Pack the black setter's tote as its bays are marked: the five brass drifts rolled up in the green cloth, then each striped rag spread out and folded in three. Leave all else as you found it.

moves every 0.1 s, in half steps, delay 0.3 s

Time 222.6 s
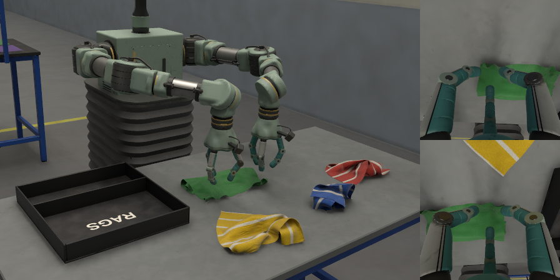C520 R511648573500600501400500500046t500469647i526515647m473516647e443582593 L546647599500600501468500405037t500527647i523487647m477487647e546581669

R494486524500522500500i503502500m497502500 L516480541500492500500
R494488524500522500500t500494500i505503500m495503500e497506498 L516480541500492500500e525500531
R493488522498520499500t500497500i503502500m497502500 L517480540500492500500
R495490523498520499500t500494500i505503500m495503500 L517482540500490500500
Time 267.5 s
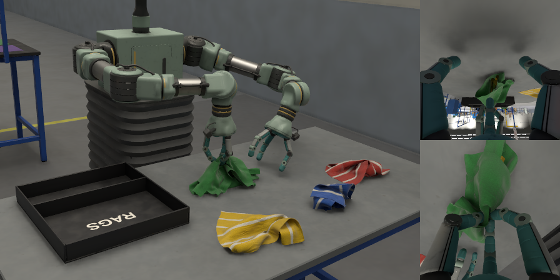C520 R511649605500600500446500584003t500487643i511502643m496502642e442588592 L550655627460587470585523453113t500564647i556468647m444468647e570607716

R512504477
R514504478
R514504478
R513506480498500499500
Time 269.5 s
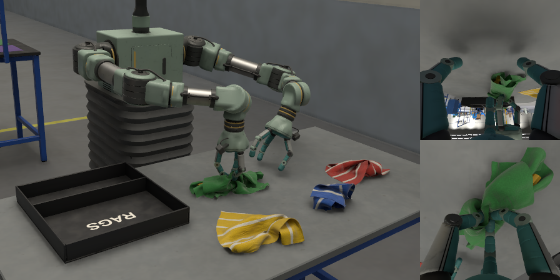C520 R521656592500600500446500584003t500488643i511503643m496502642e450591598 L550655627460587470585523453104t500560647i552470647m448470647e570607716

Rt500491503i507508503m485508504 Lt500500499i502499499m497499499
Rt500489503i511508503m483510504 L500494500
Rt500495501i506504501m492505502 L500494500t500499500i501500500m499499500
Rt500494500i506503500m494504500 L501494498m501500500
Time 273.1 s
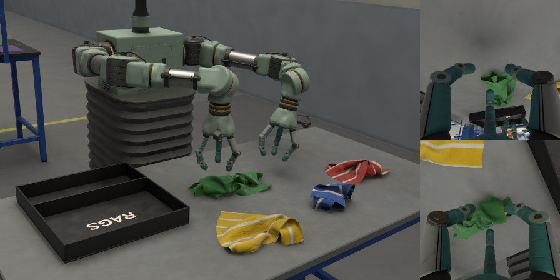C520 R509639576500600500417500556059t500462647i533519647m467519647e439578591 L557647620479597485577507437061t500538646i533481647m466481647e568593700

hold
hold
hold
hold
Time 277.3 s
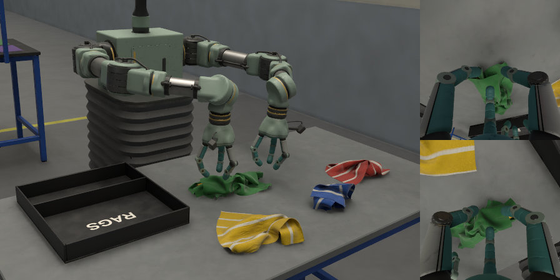C520 R509646575500600500427500568044t500469646i526515646m474515646e440583591 L549649605492600495568502427040t500530646i523487645m477487645e555588678

R499532502500508500500t500498501i503502501 L484524480
R498532503 L488526490499504497500
R498530503 L490526493500504500500
R497528505500502500500 L492524497
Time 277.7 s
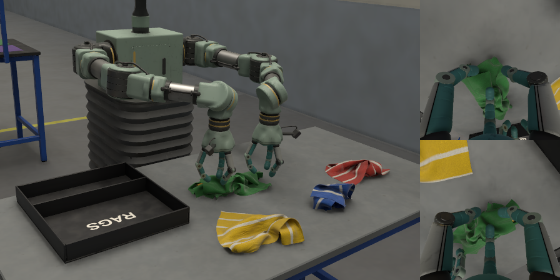C520 R509650574500600500432500574033t500474646i521512645m480512645e440586591 L546652597499600500562500422046t500531647i527485647m473484646e546588669

R498526503 L491524499
R498524503500504500500 L491522499498502499500
R498522503 L491520499498502499500
R496518502 L494516498
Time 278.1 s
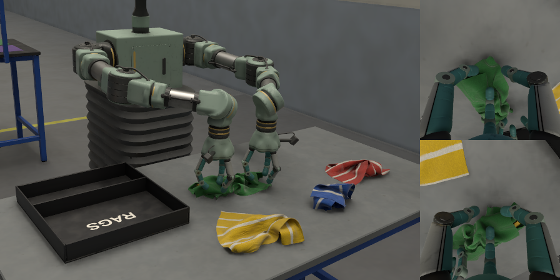C520 R509656574500600500434500575043t500470647i526515646m475515646e440589592 L545657595500600500560500420046t500531647i527485647m473484646e543591666

R496510502 L496510499500502500500
R496504502
L498500503
hold
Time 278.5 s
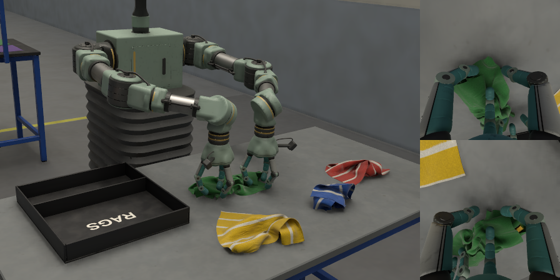C520 R509660575500600500435500576043t500470647i526515646m475515646e441592592 L544661595500600500560500420046t500531647i527485647m473484646e542593665

hold
hold
hold
hold
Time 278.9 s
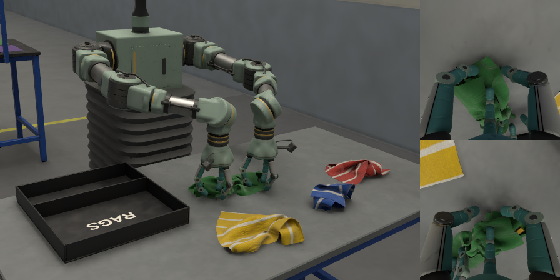C520 R509661574500600500435500576043t500470647i526515646m475515646e440592592 L543661594500600500559500419046t500531647i527485647m473484646e542594665

R499498504 L499498504
L500496507
hold
hold
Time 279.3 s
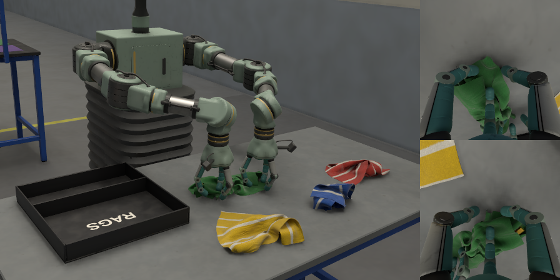C520 R509661574500600500435500576043t500470647i526515646m475515646e440592592 L543662594500600500559500419046t500531647i527485647m473484646e542594665

hold
L498498503
hold
hold
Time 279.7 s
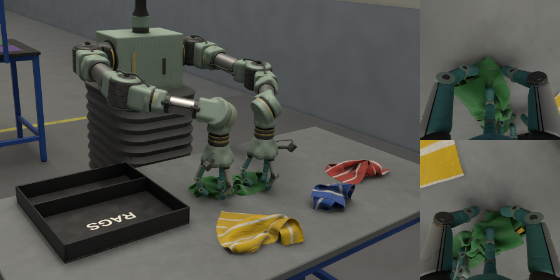C520 R509661575500600500435500576043t500470647i526515646m475515646e441592592 L544661595500600500559500419046t500531647i527485647m473484646e542594666

hold
hold
hold
hold
hold
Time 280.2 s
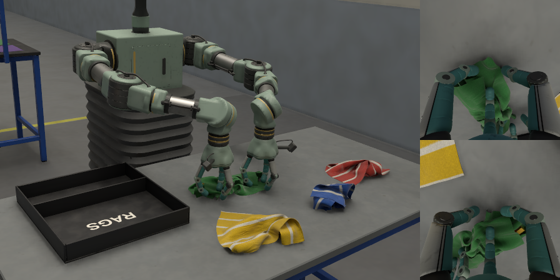C520 R509661575500600500435500576043t500470647i526515646m475515646e441592592 L544662595500600500559500419046t500531647i527485647m473484646e542594666

hold
hold
hold
hold
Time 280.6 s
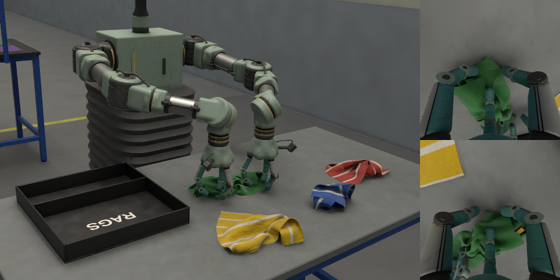C520 R509661575500600500435500576043t500470647i526515646m475515646e441592592 L544662595500600500559500419046t500531647i527485647m473484646e542594666

hold
hold
hold
hold
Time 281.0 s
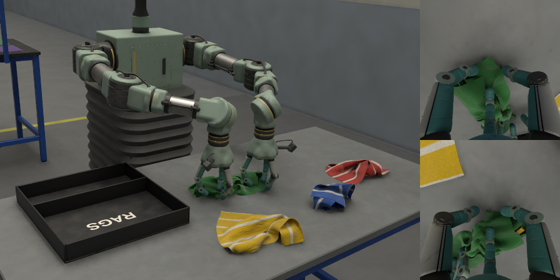C520 R509661575500600500435500576043t500470647i526515646m475515646e441592592 L544662595500600500559500419046t500531647i527485647m473484646e542594666

hold
hold
hold
hold
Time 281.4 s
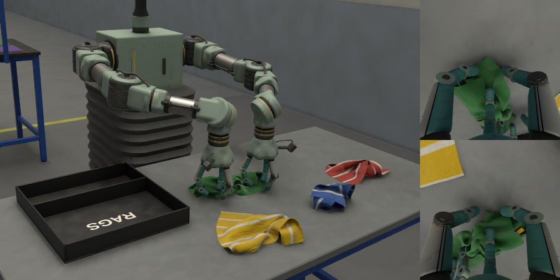C520 R509661575500600500435500576043t500470647i526515646m475515646e441592592 L544662595500600500559500419046t500531647i527485647m473484646e542594666

hold
hold
hold
hold
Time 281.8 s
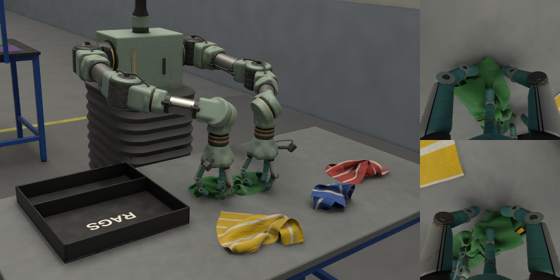C520 R509661575500600500435500576043t500470647i526515646m475515646e441592592 L544662595500600500559500419046t500531647i527485647m473484646e542594666

hold
hold
hold
hold
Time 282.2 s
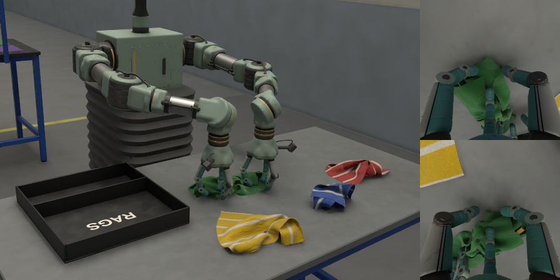C520 R509661575500600500435500576043t500470647i526515646m475515646e441592592 L544662595500600500559500419046t500531647i527485647m473484646e542594666

hold
hold
hold
hold
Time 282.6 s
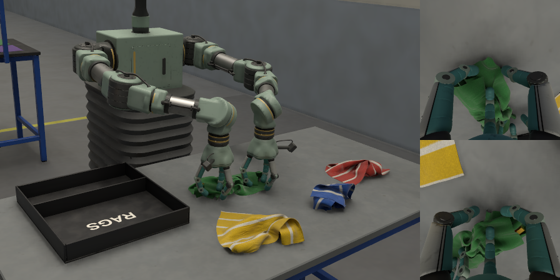C520 R509661575500600500435500576043t500470647i526515646m475515646e441592592 L544662595500600500559500419046t500531647i527485647m473484646e542594666

hold
hold
hold
hold
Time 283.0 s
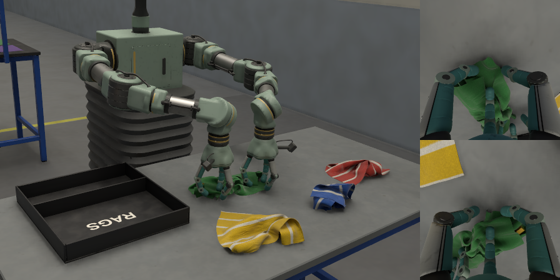C520 R509661575500600500435500576043t500470647i526515646m475515646e441592592 L544662595500600500559500419046t500531647i527485647m473484646e542594666

hold
hold
hold
hold
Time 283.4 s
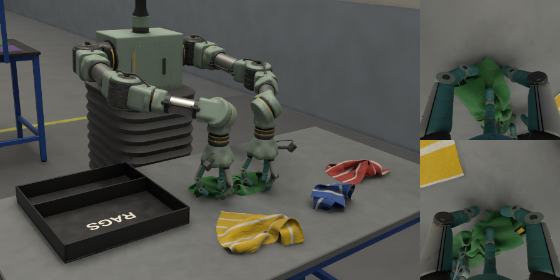C520 R509661575500600500435500576043t500470647i526515646m475515646e441592592 L544662595500600500559500419046t500531647i527485647m473484646e542594666

hold
hold
hold
hold
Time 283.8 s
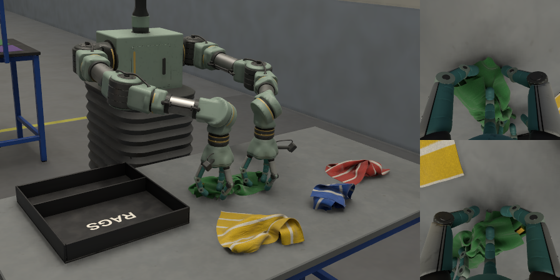C520 R509661575500600500435500576043t500470647i526515646m475515646e441592592 L544662595500600500559500419046t500531647i527485647m473484646e542594666

hold
hold
hold
hold
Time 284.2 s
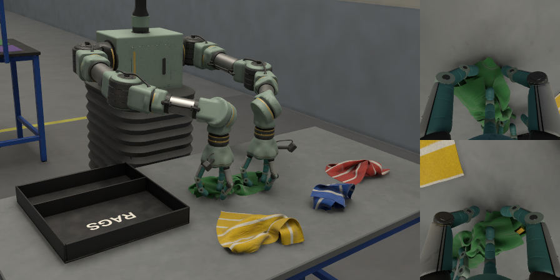C520 R509661575500600500435500576043t500470647i526515646m475515646e441592592 L544662595500600500559500419046t500531647i527485647m473484646e542594666

hold
hold
hold
hold
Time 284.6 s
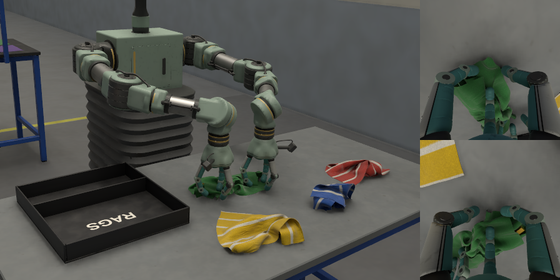C520 R509661575500600500435500576043t500470647i526515646m475515646e441592592 L544662595500600500559500419046t500531647i527485647m473484646e542594666

hold
R499498504
R501500506 L498500503
R502502508 L499502504
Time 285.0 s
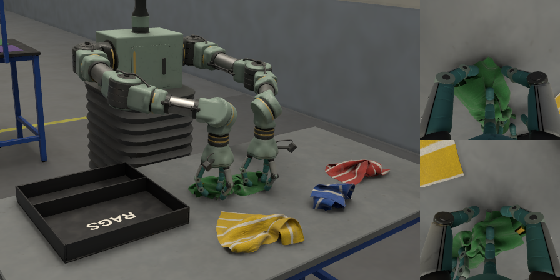C520 R509661575500600500435500576043t500470647i526515646m475515646e441592592 L544662595500600500559500419046t500531647i527485647m473484646e542594666

R501504510 L499504504
R501504510
R501504510 L499502504
hold
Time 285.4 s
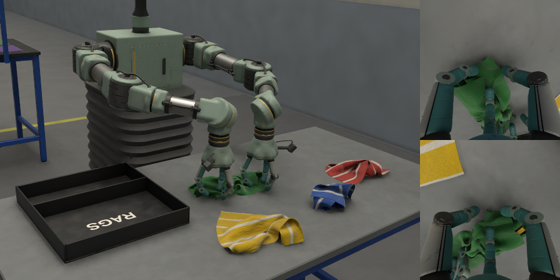C520 R509662575500600500435500576043t500470647i526515646m475515646e441593592 L544662595500600500559500419046t500531647i527485647m473484646e542594666

R499500504
hold
R498498503498502499500
hold
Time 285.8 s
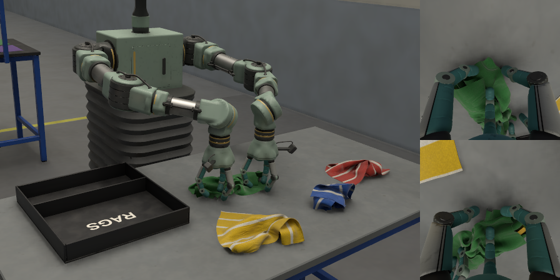C520 R510663576500600500435500576043t500470647i526515646m475515646e441593592 L544663595500600500559500419046t500531647i527485647m473484646e542594666

hold
hold
hold
hold
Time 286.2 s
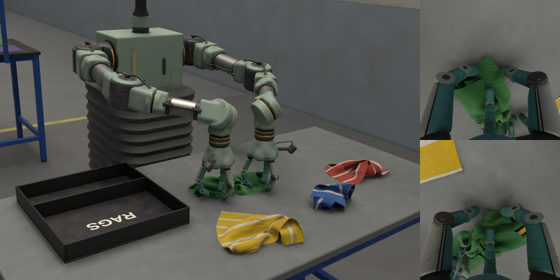C520 R510663576500600499436501576043t500470647i526515646m475515646e441593592 L544663595500600500559500419046t500531647i527485647m473484646e542594666

hold
R499500502 L498500503
R499502502 L498502503
R499504502 L498504503
R498504503 L498504503
R498506503m499500501 L498506503
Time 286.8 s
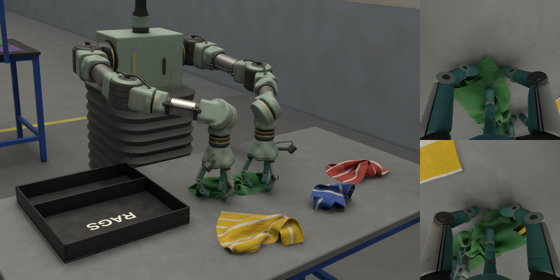C520 R510663576500600499436501577043t500470647i526515646m475515646e441593592 L544663595500600500559500419046t500531647i527485647m473484646e542594666

R498506503t500504500i498499501m501499501 L498504503499500502500t500497500i497501500m502501500
R497506501t500505500i497498501m503499501 Lt500495500i496502500m504502500
Rt500505500i496498500m503499501 Lt500495500
R498506499500500500500t500505500i495497500m503499501 L501506503t500495500i496502500m504502500
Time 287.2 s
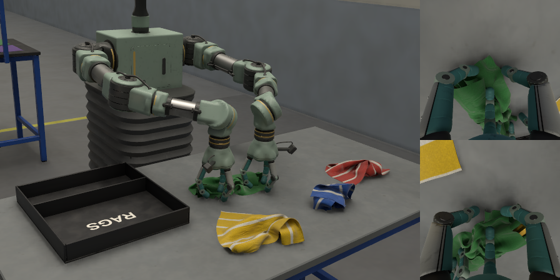C520 R510663576500600499436501577043t500470647i526515646m475514646e441594592 L544663595501600500559500419046t500531647i527485646m473484646e542595665

Rt500505500i495497500m503498501 Lt500495500i497502501m503502501
R499504502t500505500i496497500m503498501 Lt500495500i497502501m503502501
Rt500505500i496497500m503498501 L498506503t500495500i497502501m503502501
Rt500505500i496497500m504498501 Lt500495500i496502500m504502500
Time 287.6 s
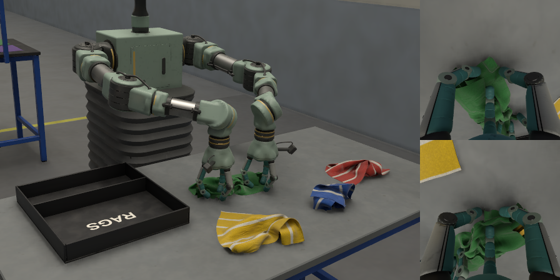C520 R510663576500600500436501577034t500476647i523513647m478512646e441594592 L544663595500600500559500419037t500526647i523487646m477486646e542595665

Rt500505500i495498500 Lt500495500i496502500m504502500
Rt500505500i495498500m504498501 Lt500495500i496502500m504502500
Rt500505500i495498500m504498501 Lt500495500m504502500
Rt500505500i496497500 Lt500495500i497502501m503502500
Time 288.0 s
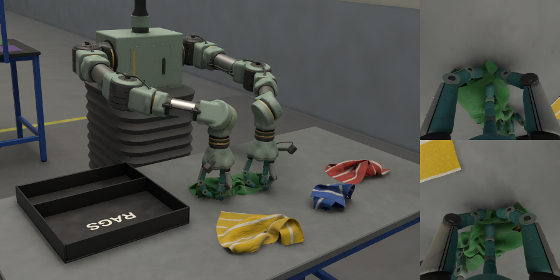C520 R510663576501600500436500577023t500482647i518510647m483510646e441594592 L544663595500600499559500419026t500520647i519490646m481489646e542595665

Rt500505500i496497500m504498501 Lt500495500i497502501m503502501
Rt500505500i495497500m504498501 Lt500495500i497502501m503502501
Rt500506500i495497500 Lt500495500i497502500m504502500
Rt500506499i495497499m500501500 Lt500495500i496502500m504502500
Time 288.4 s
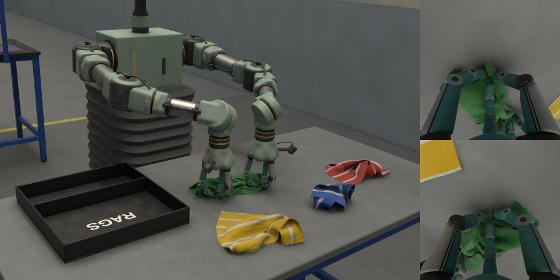C520 R510663577501600500436500577011t500488647i513508647m488507646e441594592 L544663595500600499559499419016t500514647i515492646m485491646e542595665

Rt500507499i493497499 Lt500495500i496502500m504502500
Rt500506497i493496496m506497497 Lt500495500m504502500
R497506501t500515491i481489488m519489489 Lt500494499i496502500m504503500
Rt500524484i471482477m529483479 L497506505t500495499i500501500m505503500
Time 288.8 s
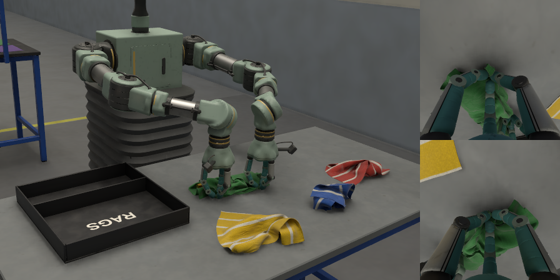C520 R510663577501600500436501577005t500492648i511506648m490506647e441594592 L544663595500600499559499419006t500508647i511494646m489493646e542595665

Rt500527481i468480472m532482474 Lt500498498m506504499
R496504502i469480473m531482474 Lt500488494i488508493m512507493
Lt500479487i476514483m523514482
L501506506t500471480i468519473m531518472
hold
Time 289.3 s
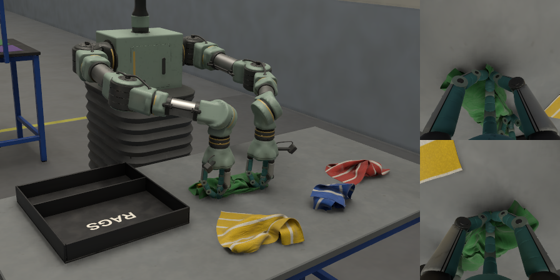C520 R510663576501600500436501577002t500494647i508507647m491506646e441594592 L544663595500600499559499419003t500507648i510494647m492495648e542595665

Lt500472481
hold
R497506501
L498506506
Lm529518474
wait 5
R496502502 L499504504
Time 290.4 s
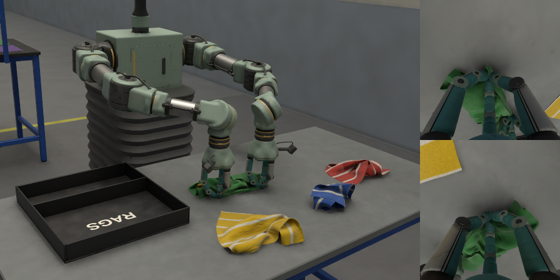C520 R510663576501600500436501577002t500494647i508507647m491506646e441594592 L544663595500600499559499419000t500505647i509494647m493495646e542595666

R496500502 L498500506
R496494502 L498496506
R496488502 L497488508
R494480501500502500500 L497482508
R494476501 L496476509503500499500
R496472502500502500500 L496474509m527515477
R496472502502502501500 L496474509
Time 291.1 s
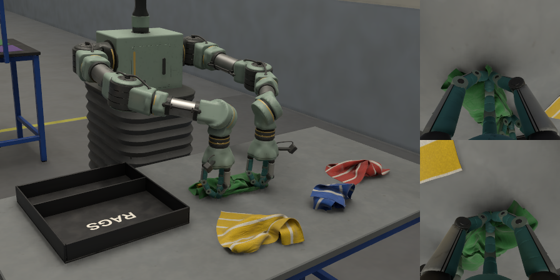C520 R510663576500600500436500577001t500494647i507506646m491505646e441594592 L544662595500600500559500419000t500505647i508493647m495497645e543594666

R496470502 L496472509
R496470502499504502500 L496472509
R493468503 L495468511
R492468505 L494466513
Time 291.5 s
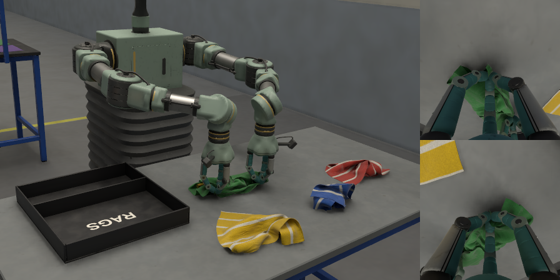C520 R509658576500600500437500577001t500494647i507506646m491505646e440591592 L544658596500600501559501419000t500505647i508493647m495497645e544591667

R490464505500502500500 L492464516
R491464506 L490464515
R488462507500502500500 L489462517
R488462507500502500500 L489462517
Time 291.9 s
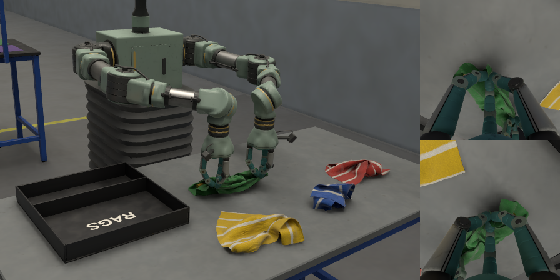C520 R508653576500600500438500578001t500494647i507506646m491505646e439587591 L543653598500600501559501419000t500505647i508493647m495497645e546588668

R488460507500504500500 L488460518
R488460507 L486460517
R488460507 L486460517
R490462508500502500500 L487464516
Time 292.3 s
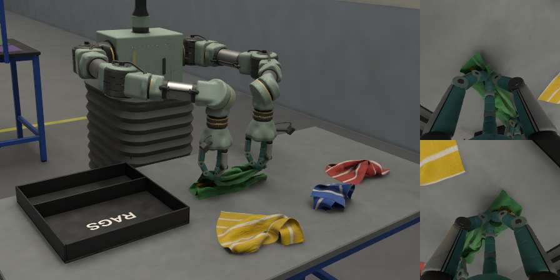C520 R507648577500600500439500579001t500494647i507506646m491505646e438584590 L542648600500600501559501419000t500505647i508493647m495497645e547585670

R491470506 L491468513
R492478505 L493478510
R495486504 L495486508
hold
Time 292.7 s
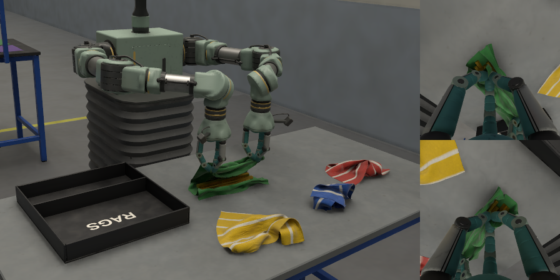C520 R506642578500600500440500580001t500494647i507506646m491505646e436581589 L540642602500600501559500419000t500505647i508493647m495497645e549581672

hold
hold
hold
hold
